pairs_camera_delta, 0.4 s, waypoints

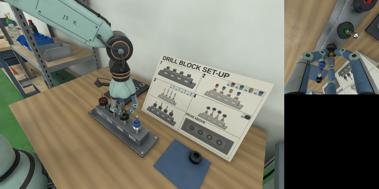R -72 63 528, -2 80 60, 64 -45 62, 19, tips 0 -17 147, 15 9 147, -15 8 146. Base. Camera 481, 1 -80 -59

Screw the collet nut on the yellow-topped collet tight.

position x=+0 y=+0 z=+0 rotation rx=+0.6 ry=-41.0 rz=-30.3 grip=+1 thumb thumb_x=+0 thumb_y=+0 thumb_z=+0 index index_x=+0 index_y=+1 index_z=+0 middle middle_x=+0 middle_y=+0 middle_z=+0 | base forward=+0 left=+0 turn_left=+0.0
